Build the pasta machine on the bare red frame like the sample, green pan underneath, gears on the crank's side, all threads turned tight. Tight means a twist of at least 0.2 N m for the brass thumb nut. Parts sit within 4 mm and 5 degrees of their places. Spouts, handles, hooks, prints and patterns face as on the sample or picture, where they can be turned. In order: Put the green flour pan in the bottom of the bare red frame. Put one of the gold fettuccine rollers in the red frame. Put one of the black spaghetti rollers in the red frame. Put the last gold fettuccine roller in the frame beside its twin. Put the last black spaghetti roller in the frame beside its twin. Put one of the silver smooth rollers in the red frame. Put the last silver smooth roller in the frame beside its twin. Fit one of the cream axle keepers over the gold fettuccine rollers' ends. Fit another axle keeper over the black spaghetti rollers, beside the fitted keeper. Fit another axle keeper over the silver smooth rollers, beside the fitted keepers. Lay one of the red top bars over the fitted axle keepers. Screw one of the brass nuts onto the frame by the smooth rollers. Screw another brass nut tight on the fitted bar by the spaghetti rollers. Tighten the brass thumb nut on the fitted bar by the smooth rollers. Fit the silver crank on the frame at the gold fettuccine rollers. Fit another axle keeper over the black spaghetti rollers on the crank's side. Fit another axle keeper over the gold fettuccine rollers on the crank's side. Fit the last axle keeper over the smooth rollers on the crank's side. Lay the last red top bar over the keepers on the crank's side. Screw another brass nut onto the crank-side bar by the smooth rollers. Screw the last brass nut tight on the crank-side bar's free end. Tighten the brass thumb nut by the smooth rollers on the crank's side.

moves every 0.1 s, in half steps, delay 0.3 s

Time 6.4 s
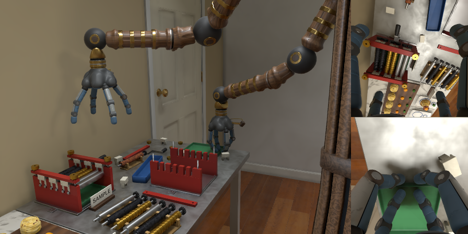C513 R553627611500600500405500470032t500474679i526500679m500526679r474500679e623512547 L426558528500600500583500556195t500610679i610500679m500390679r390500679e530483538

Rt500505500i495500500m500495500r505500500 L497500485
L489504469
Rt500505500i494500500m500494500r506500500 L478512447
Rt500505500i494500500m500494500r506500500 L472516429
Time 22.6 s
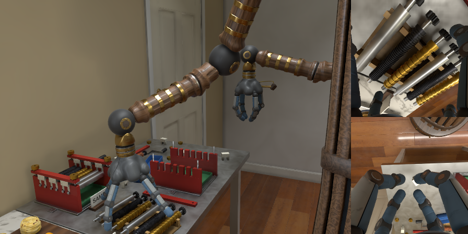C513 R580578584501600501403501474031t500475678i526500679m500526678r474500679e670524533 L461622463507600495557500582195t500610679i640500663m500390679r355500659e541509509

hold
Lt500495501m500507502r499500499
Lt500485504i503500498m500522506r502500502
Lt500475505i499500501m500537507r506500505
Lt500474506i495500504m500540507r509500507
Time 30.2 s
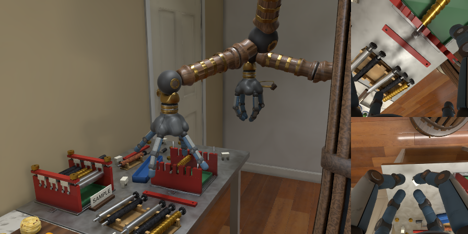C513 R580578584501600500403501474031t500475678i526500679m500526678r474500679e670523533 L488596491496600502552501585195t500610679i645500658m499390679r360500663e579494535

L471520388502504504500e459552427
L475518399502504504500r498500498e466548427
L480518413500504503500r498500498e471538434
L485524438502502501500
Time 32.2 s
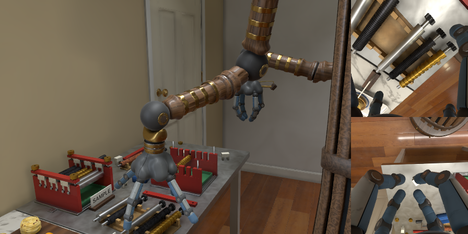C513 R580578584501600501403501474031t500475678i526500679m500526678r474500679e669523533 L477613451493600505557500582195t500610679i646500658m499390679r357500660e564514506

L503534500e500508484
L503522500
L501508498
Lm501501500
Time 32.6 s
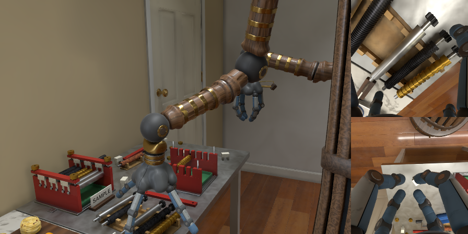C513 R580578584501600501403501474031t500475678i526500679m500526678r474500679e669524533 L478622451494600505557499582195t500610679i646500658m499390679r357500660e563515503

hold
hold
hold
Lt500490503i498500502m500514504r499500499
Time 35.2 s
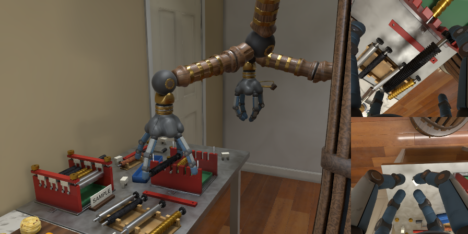C513 R580578584501600501404501474031t500475678i526500679m500526678r474500679e670524533 L486593497496600503552500586194t500607679i616500677m500393679r382500676e580491538

L520474597500496497500
L519476596500496497500
L518478588
L515496575498498499500
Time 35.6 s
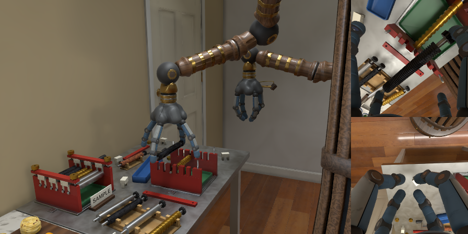C513 R580578584501600501403501474031t500475678i526500679m500526678r474500679e670524533 L490588520498600502549500587194t500607679i616500677m500393679r385500677e586480547

L514526557498498499500
L509548537t500478505m500533506
L502560514
L500556500
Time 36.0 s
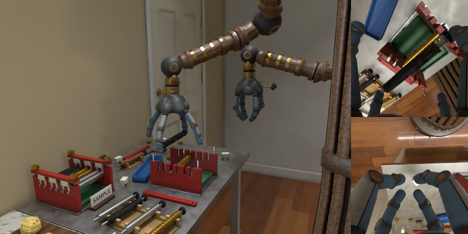C513 R580578584501600501403501474031t500475678i526500679m500526678r474500679e670524533 L494586538499600500547500588194t500607679i616500677m500393679r385500677e589474551

L501544496
L501524498
L501508496
hold
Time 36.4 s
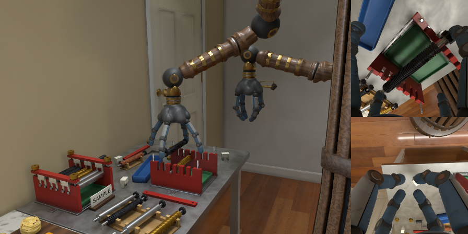C513 R580578584501600501403501474031t500475678i526500679m500526678r474500679e670524533 L494599542500600500547500588195t500607679i616500677m500393679r385500677e586479548

hold
hold
L501498498500498500500
L500500500
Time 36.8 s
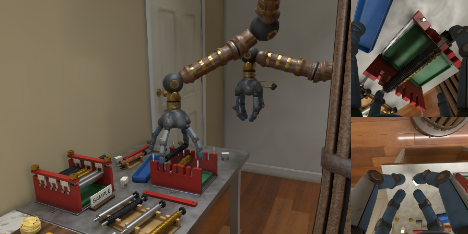C513 R580578584501600501403501474031t500475678i526500679m500526678r474500679e670524533 L494602541499600500547500588195t500607679i616500677m500393679r385500677e585480547

L500512500
L498526499498500499500
L500534500
L500534500
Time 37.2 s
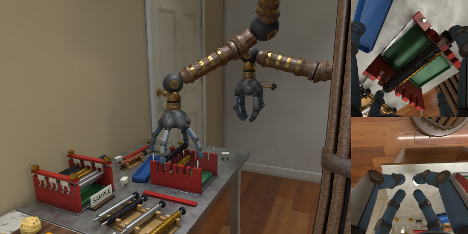C513 R580578584501600501403501474031t500475678i526500679m500526678r474500679e670523533 L494603542500600500546500589195t500607679i616500677m500393679r385500677e585480547

L501528496
L501518498
L501506498
L501500498
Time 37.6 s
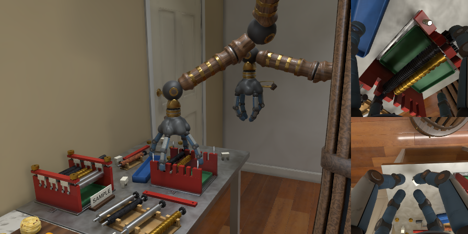C513 R580578584501600501403501474031t500475678i526500679m500526678r474500679e670524533 L494611542500600499546501589195t500607679i616500677m500393679r385500677e582484545

hold
hold
hold
hold
hold
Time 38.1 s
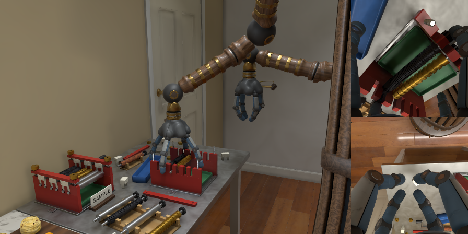C513 R580578584501600501403501474031t500475678i526500679m500526678r474500679e670524533 L494612542500600499546500589195t500607679i616500677m500393679r385500677e581484544

L500498497
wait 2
Lt500484504m501524506
Lt500495502m500508503
Lt500501500m500499500
hold
L501496498
L501482498
L501464498
L501438493t500498501
L500418484t500499500i509500496r491500496
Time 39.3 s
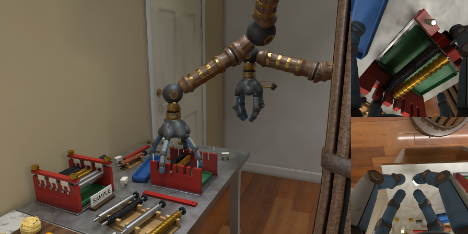C513 R580578584501600501403501474031t500475678i526500679m500526678r474500679e670524533 L494611542500600499546500589195t500609679i616500677m500390679r385500677e582484545

L498418458502502501500t500501500i519500490m500499500r481500490
L494434427i520500488r480500488
L492466400500502500500i516500489r482500488
L491498389502504501500i512500490r487500490
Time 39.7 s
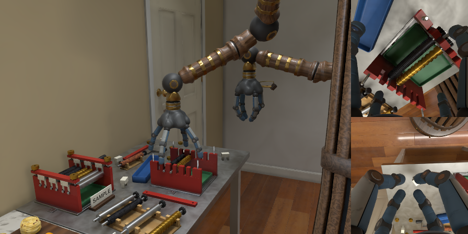C513 R580578584501600500403501474031t500475678i526500679m500526678r474500679e670523533 L494597539499600500546500589195t500608679i621500675m500391679r380500675e587478548

L490516383500504503500i509500493r491500493
L492520384500504503500r495500496
L492520387502504501500i503500498
L491520386502504501500r499500499
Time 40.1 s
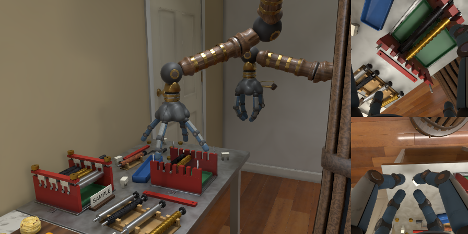C513 R580578584501600500403501474031t500475678i526500679m500526678r474500679e670524533 L492591518498600501548500587195t500609679i641500661m500390679r358500661e586485543

L491520386500504503500
L492518387500504503500e476552446
L492518387503504502500
L492520387502504504500
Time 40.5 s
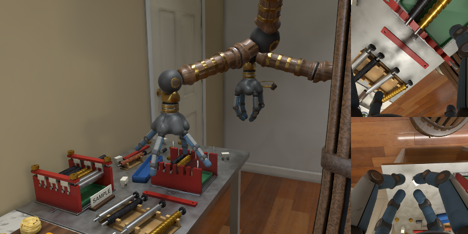C513 R580578584501600500403501474031t500475678i526500679m500526678r474500679e670524533 L490596493496600502551500586195t500609679i646500658m500390679r355500658e581495533

L492520387500504503500
L493518390500504503500
L494516401502504501500e477538436
L495516419502504501500e483532441
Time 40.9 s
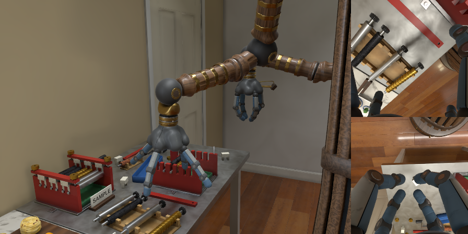C513 R580578584501600501403501474031t500475678i526500679m500526678r474500679e669524533 L488601468494600504554500584195t500609679i646500658m500390679r354500658e574506520

L497524442500502503500e486522456
L500534464
L501534483
L501528496
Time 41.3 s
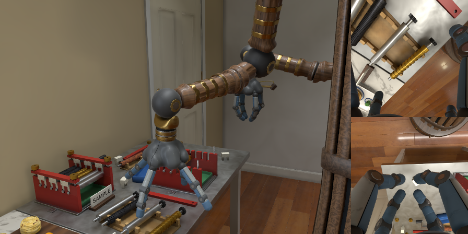C513 R580578584501600501403501474031t500475678i526500679m500526678r474500679e669524533 L486605448493600505557500582195t500609679i646500658m500390679r354500658e570513508

L502516501
hold
hold
hold
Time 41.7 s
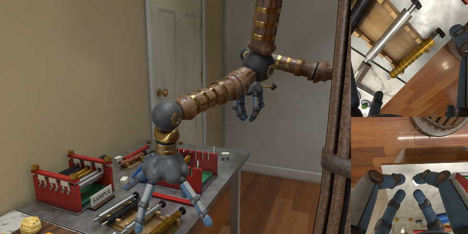C513 R580578584501600501403501474031t500475678i526500679m500526678r474500679e669524533 L486612445493600505557500582195t500609679i646500658m500390679r354500658e569514505

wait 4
L503498500
hold
hold
L502514501503502500500
L502530501
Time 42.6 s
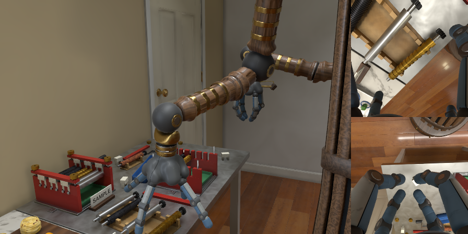C513 R580578584501600501403501474031t500475678i526500679m500526678r474500679e669524533 L486612445493600504557501582195t500609679i646500658m500390679r354500658e569514505

L501540498
L501542498
L503532500e501506486
L503520500
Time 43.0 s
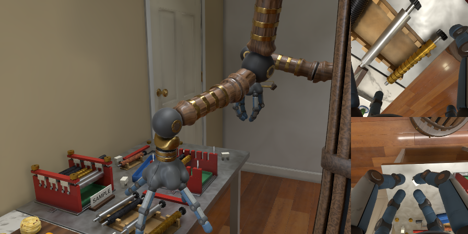C513 R580578584501600501403501474031t500475678i526500679m500526678r474500679e669524533 L486618445493600506558499582195t500609679i646500658m500390679r354500658e568515503

L503510500
hold
Lm500501500
Lt500500499
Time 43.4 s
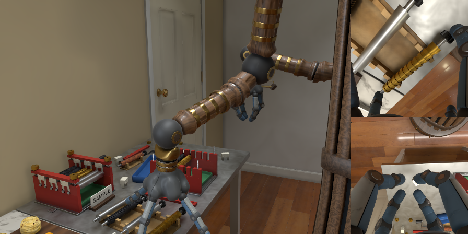C513 R580578584501600501403501474031t500475678i526500679m500526678r474500679e669524533 L486623445493600506558499582195t500610679i646500658m500390679r354500658e568516501

Lt500496501m500507502
Lt500484504i497500503m500523506r505500505
Lt500474506i493500506m500539507r508500506
Lt500472506i491500508m500542507r508500506
Lt500474505i492500506m500540506r508500506
Lt500475505i492500506m500538506r508500506
L501496498t500477505i493500505m500537506r508500505
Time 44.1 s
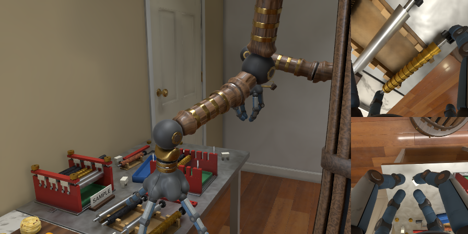C513 R580578584501600501403501474031t500475678i526500679m500526678r474500679e669524533 L486623445493600506558499582195t500607679i642500662m500392679r360500663e568516501

L501482498t500478505m500536507r508500505
L501464498t500479504m500534506r508500505
L503438502i501500499m500533506r508500505
L505416507t500480504r509500505e512488527
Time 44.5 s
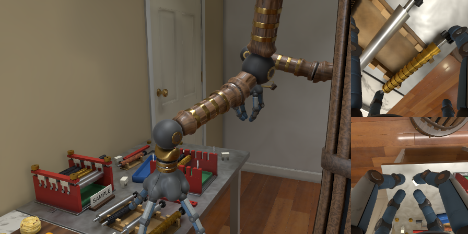C513 R580578584501600501403501474031t500475678i526500679m500526678r474500679e669524533 L486623445493600506558499582195t500607680i629500671m500392679r370500669e568516501

L507404521t500478505m500534506e516484535
L510404533498498499500t500475505m500536506r505500502e517478544
L515418555t500475506r504500501
L519436576500498497500r503500501
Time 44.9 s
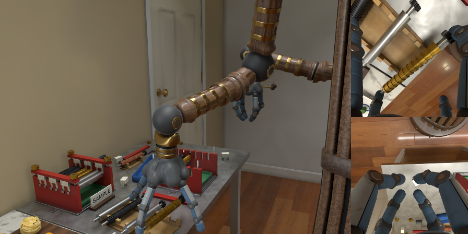C513 R580578584501600501403501474031t500475678i526500679m500526678r474500679e669524533 L486608446493600505558500582195t500607679i625500674m500393680r380500675e570513508

L523456590498496496500m500537506
L526474597498494496500e539454564
L526488599
L525494601500496497500
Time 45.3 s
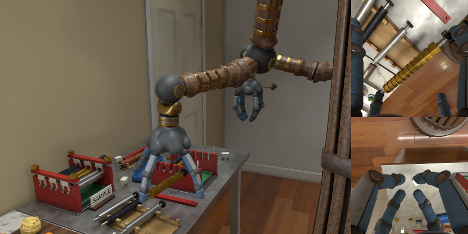C513 R580578584501600501403501474031t500475678i526500679m500526678r474500679e669524533 L489592460494600504556500583194t500607679i624500674m500393679r384500677e576505522

L525496601498496496500
L526498599498496496500
L525498601500496497500e537452540
L525496601498496499500
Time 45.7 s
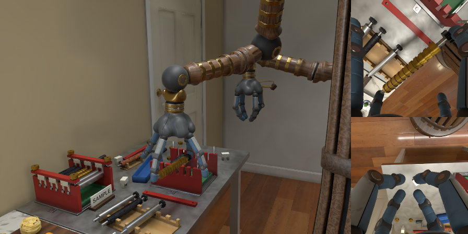C513 R580578584501600501403501474031t500475678i526500679m500526678r474500679e669524533 L495590483496600503553500585195t500607679i624500674m500393679r385500677e585494535

L526496599498496499500
L526496599500496497500
L524496598500496497500
L523498594500496497500
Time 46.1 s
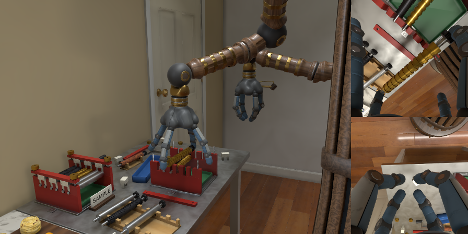C513 R580578584501600501403501474031t500475678i526500679m500526678r474500679e670524533 L500590505497600501550500587195t500607679i624500674m500393679r385500677e593482543

L520504582
L516514564498498499500
L510534539
L505550519
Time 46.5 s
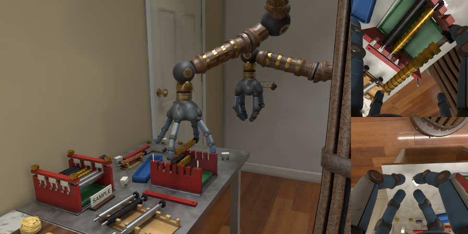C513 R580578584501600501403501474031t500475678i526500679m500526678r474500679e670524533 L505590527500600500547500588195t500607679i624500674m500393679r385500677e597473549

L502546504
L501532498
L501516496
hold
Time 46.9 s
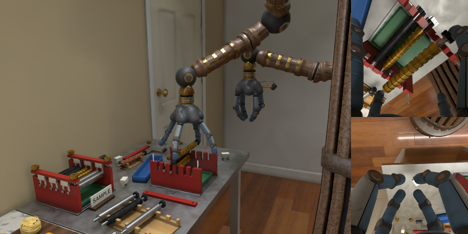C513 R580578584500600500403501474031t500475678i526500679m500526678r474500679e670524533 L507598535500600499547501588195t500607679i624500674m500393679r385500677e595475549

L501498498
hold
hold
Lm501536506
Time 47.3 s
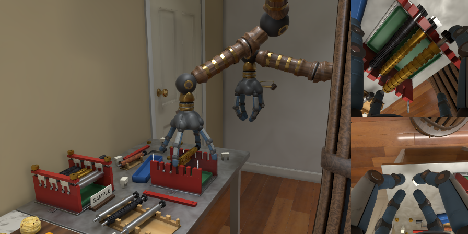C513 R580578584501600500403501474031t500475678i526500679m500526678r474500679e670524533 L507602535500600500547500588195t500607679i624500674m500393679r385500677e595476548

L500498497
L498498496
hold
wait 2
L501512498500498500500
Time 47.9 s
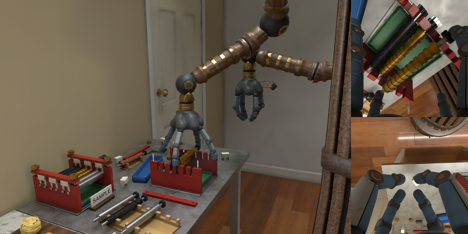C513 R580578584501600500403501474031t500475678i526500679m500526678r474500679e670524533 L507602535500600500547500588195t500607679i624500674m501393679r385500677e595476548

L503528500
L501534498
L501534498503500500500
L501526498
L500516497
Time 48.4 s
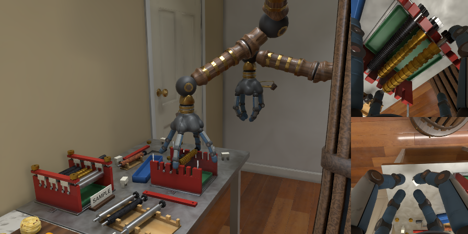C513 R580578584501600500403501474031t500475678i526500679m500526678r474500679e670524533 L507606535500600499546501589195t500607679i624500674m501393679r385500677e593479546

L500506497
L501500498
hold
hold
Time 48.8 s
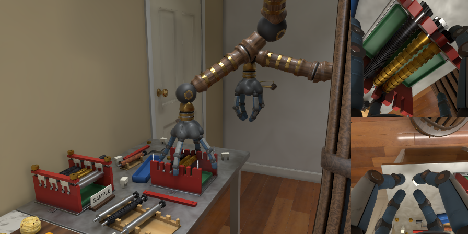C513 R580578584501600501403501474031t500475678i526500679m500526678r474500679e670524533 L507612535500600500546500589195t500607679i624500674m501393679r385500677e591481545

L501498498t500488503i503500498m499518504
Lt500501500i501500500m500500501
Lt500499500m500500501
Lt500499500m500501500
L501490498i501500500
L501476498r498500499
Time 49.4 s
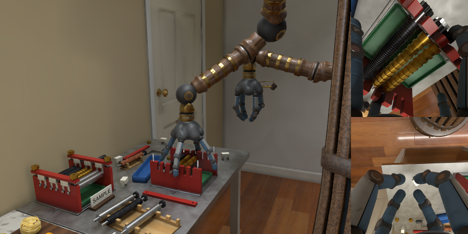C513 R580578584501600500403501474031t500475678i526500679m500526678r474500679e670524533 L507612535500600500546500589195t500608679i624500674m501390679r385500677e591481545

L498456496t500499501i502500499m500502501r496500498
L493440489
L483444476t500501500i509500494m500499500r487500493
L467460458500502503500t500502500r480500489
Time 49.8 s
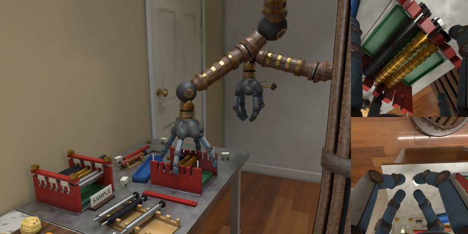C513 R580578584501600500403501474031t500475678i526500679m500526678r474500679e670524533 L507605534500600501546499589195t500607680i625500674m501392679r382500676e593479546

L451478439500504503500t500502499i513500490r480500488
L441490423502504504500i508500494r485500489
L434494415502504504500
L430492412502504504500i512500490r495500496e448552466
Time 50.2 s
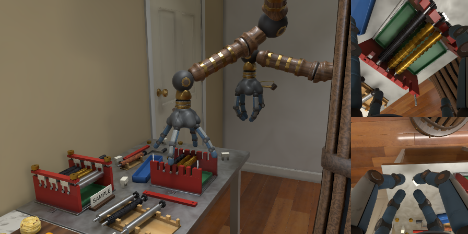C513 R580578584500600500403501474031t500475678i526500679m500526678r474500679e670524533 L499597524498600501548500588195t500609679i634500668m501391679r361500664e591479547

L430492412503506505500i510500491r495500496
L430492412503506505500i508500493
L432492411503504505500i505500496
L431494413503504505500i503500497r498500498
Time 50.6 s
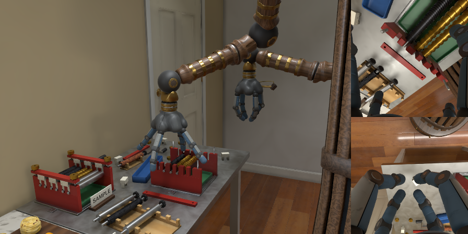C513 R580578584501600500403501474031t500475678i526500679m500526678r474500679e670524533 L485596508495600503551500586195t500609679i642500662m501391679r356500660e580490540

L431494413503504505500i503500497
L432492411502504507500
L434492415502504507500
L441496423503504505500
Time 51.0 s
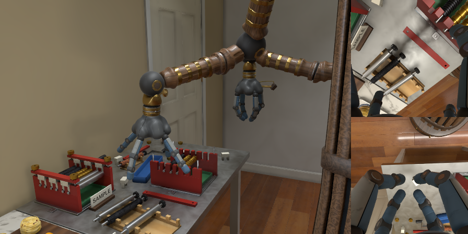C513 R580578584501600500403501474031t500475678i526500679m500526678r474500679e670524533 L469595489493600505554500584195t500609679i644500659m501391679r356500659e565499530

L453512437502504504500
L466538453501502506500
L479556471
L491562488
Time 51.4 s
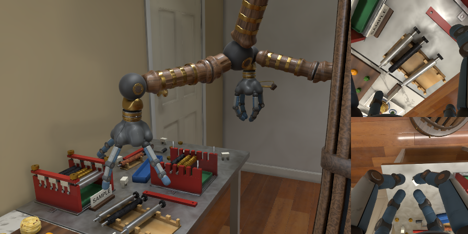C513 R580578584501600501403501474031t500475678i526500679m500526678r474500679e670524533 L456595472490599507557500582195t500609679i645500658m501391679r356500659e552507517

L500556500500500503500
L503542502
L503524502
L503508502
